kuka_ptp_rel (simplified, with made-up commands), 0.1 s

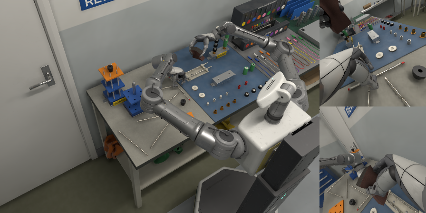R joints 70 56 -46 93 120 -52 33, 681 -74 218, -42 73 -55, 87 50 0, 36, tips 13 20 135, 25 73 136, 7 71 136, -11 78 132. L joints 87 43 -80 80 129 -62 -42, 656 46 35, -21 1 -98, 0 100 0, 9, tips 17 -33 122, 18 -69 123, 7 -47 80, -11 -43 71. Torso joints 567. Base. Camera -315 826 1362, 52 -34 -78, -54 -84 1

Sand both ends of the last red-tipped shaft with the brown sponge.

R: GRIP(20.6)
L: PTP_REL {A1 -0.32, A2 -0.17, A3 -0.05, A4 -0.14, A5 -0.19, A6 0.17, A7 -0.18}
L: GRIP(9.4)
